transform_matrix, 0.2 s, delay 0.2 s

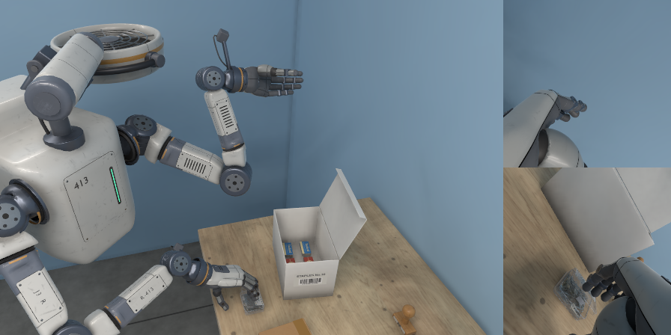R 383 120 41, 32 0 -95, 54 82 18, 58, tips 15 11 125, 21 83 126, 4 84 125, -12 84 122, -28 86 109. L 368 452 544, 95 32 8, 26 -88 40, 96, tips 15 12 123, 21 -106 124, 4 -106 125, -13 -107 122, -28 -104 102. Camera 733 -409 891, -41 72 -56, 87 50 0
right matrix: -0.778 0.538 0.324 0.383 0.568 0.823 -0.003 0.120 -0.268 0.182 -0.946 0.041; gripper: 0.058; thumb: 0.015 0.011 0.125; index: 0.021 0.083 0.126; middle: 0.004 0.084 0.125; ring: -0.012 0.084 0.122; little: -0.028 0.086 0.109
left matrix: -0.193 0.260 0.946 0.368 0.359 -0.878 0.315 0.452 0.913 0.401 0.076 0.544; gripper: 0.096; thumb: 0.015 0.012 0.123; index: 0.021 -0.106 0.124; middle: 0.004 -0.106 0.125; ring: -0.013 -0.107 0.122; little: -0.028 -0.104 0.102

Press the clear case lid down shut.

right matrix: -0.796 0.541 0.271 0.377 0.540 0.837 -0.082 0.111 -0.271 0.081 -0.959 0.020; thumb: 0.015 0.010 0.125; middle: 0.004 0.083 0.125; little: -0.027 0.086 0.109
left matrix: -0.193 0.260 0.946 0.368 0.359 -0.879 0.315 0.452 0.913 0.401 0.076 0.544
